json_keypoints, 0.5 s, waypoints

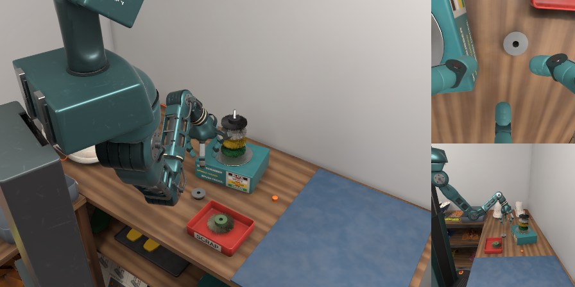R 451 282 944, 0 0 -100, -99 15 0, 60, tips 0 -38 153, 33 19 153, -33 19 153. Base. Camera -193 -639 1839, 48 64 -60, 80 -60 0
{"arm": {"points": [450.5, 282.2, 1063.9, 490.3, 276.3, 944.0, 411.4, 288.0, 943.8], "thumb": [0.0, -38.3, 152.7], "index": [33.0, 19.0, 152.6], "middle": [-33.0, 19.1, 152.7]}, "base": [0.0, 0.0, 0.000]}

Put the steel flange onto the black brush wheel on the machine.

{"arm": {"points": [425.7, 277.5, 959.3, 465.8, 273.0, 839.5, 386.4, 281.7, 839.2], "thumb": [0.0, -38.4, 152.6], "index": [33.0, 19.2, 152.5], "middle": [-32.9, 19.1, 152.6]}, "base": [0.1, 0.0, 0.000]}
